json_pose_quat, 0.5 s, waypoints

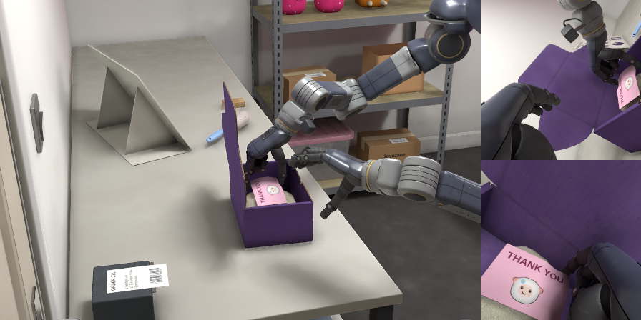R 589 -41 84, 0 0 -100, 100 1 0, 41, tips 15 9 124, 15 86 125, 6 44 73, -10 41 65, -21 39 59. L 531 208 185, 65 -31 -69, -27 76 -60, 96, tips 15 12 123, 21 -106 124, 4 -107 125, -13 -108 121, -28 -104 102. Base. Camera 818 1370 792, -11 -90 -41, -99 13 -3
{"right": {"position": [0.589, -0.041, 0.084], "rotation": [0.000, 0.704, 0.710, -0.002], "gripper": 0.041, "thumb": [0.015, 0.009, 0.124], "index": [0.015, 0.086, 0.125], "middle": [0.006, 0.044, 0.073], "ring": [-0.010, 0.041, 0.065], "little": [-0.021, 0.039, 0.059]}, "left": {"position": [0.531, 0.208, 0.185], "rotation": [0.297, -0.238, 0.889, -0.255], "gripper": 0.096, "thumb": [0.015, 0.012, 0.123], "index": [0.021, -0.106, 0.124], "middle": [0.004, -0.107, 0.125], "ring": [-0.013, -0.108, 0.121], "little": [-0.028, -0.104, 0.102]}, "base": [0.000, 0.000, 0.000]}

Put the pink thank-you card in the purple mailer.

{"right": {"position": [0.589, -0.041, 0.078], "rotation": [0.001, 0.704, 0.710, -0.001], "gripper": 0.039, "thumb": [0.015, 0.011, 0.124], "index": [0.015, 0.085, 0.125], "little": [-0.021, 0.039, 0.058]}, "left": {"little": [-0.028, -0.104, 0.103]}}
